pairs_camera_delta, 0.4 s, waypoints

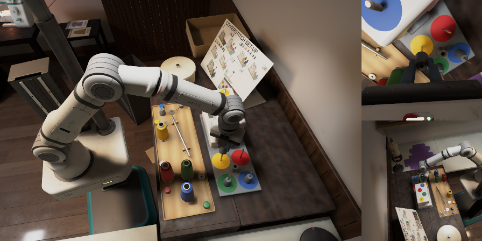R 168 100 849, 5 60 80, 89 34 -31, 25. Base. Camera 1762, -5 -60 -80

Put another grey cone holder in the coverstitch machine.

position x=+1 y=+16 z=+23 rotation rx=+0.0 ry=+0.1 rz=+0.1 grip=-23 | base forward=+0 left=+0 turn_left=+0.0
